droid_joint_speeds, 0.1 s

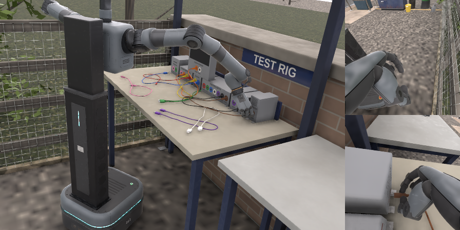R joints 61 106 -110 72 -96 45 -42, 340 -759 877, 40 -17 -90, -71 -68 -19, 0, tips 15 34 107, 25 54 109, 6 45 64, -14 43 56. L joints 86 110 -107 120 -86 102 44, 281 438 992, 5 47 -88, 97 18 15, 18, tips 17 -22 108, 26 -71 109, 6 -44 74, -13 -41 66. Torso joints 677. Base. Camera -1252 -1207 1568, 79 46 -41, 53 -85 7

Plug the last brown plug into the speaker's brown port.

[0.00, 0.00, 0.01, -0.01, -0.05, -0.04, 0.07, 1.00, 0.000, 0.000, 0.000, 0.000, 0.000, 0.000, 0.000, 0.000, 0.000, 0.000, 0.000, 0.000, 0.00, -0.01, 0.00, -0.01, 0.00, 0.00, 0.00, 0.81, 0.000, 0.000, 0.000, 0.000, 0.000, 0.000, 0.000, 0.000, 0.000, 0.000, 0.000, 0.000, 0.000, 0.000, 0.000, 0.00]
